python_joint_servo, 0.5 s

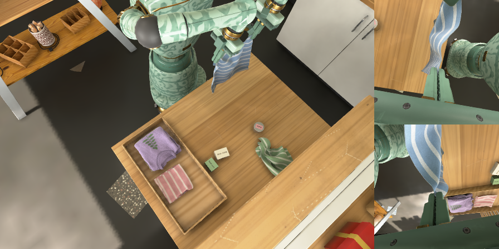R joints 145 14 -104 93 -101 131 -66, 457 -82 300, -9 -31 -95, 100 0 -9, 2. L joints 165 32 -132 108 -49 76 -65, 461 108 300, -7 -34 -94, -100 -1 8, 2. Torso joints 178. Base. Camera 813 -491 1011, -28 20 -94, 61 79 -1
right.servo_j([2.530, 0.237, -1.813, 1.620, -1.767, 2.293, -1.144])
right.gripper.move(0.002)
left.servo_j([2.888, 0.560, -2.306, 1.878, -0.853, 1.328, -1.126])
left.gripper.move(0.002)
torso.move(0.178)
base.move(0.000, 0.000, 0.000)

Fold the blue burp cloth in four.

right.gripper.move(0.001)
left.servo_j([2.887, 0.560, -2.305, 1.877, -0.853, 1.329, -1.127])
left.gripper.move(0.001)
